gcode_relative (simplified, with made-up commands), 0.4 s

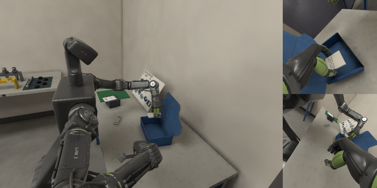R 265 -255 966, 1 17 -99, 10 98 17, 31, tips 15 24 124, 21 70 125, 4 70 125, -12 70 122, -28 72 109. L 509 106 936, -1 -1 -100, 8 100 -2, 54, tips 14 -10 124, 24 -79 125, 6 -80 126, -10 -42 58, -22 -41 52. Base. Camera 96 -727 1569, 30 84 -45, 95 -31 5

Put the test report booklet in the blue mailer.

T1 G91 G1 X0.2 Y-0.5 Z-0.2 A0.0 B0.0 C0.0 S31.0
T2 G91 G1 X-6.6 Y-81.7 Z-16.8 A0.0 B0.0 C0.0 S39.1
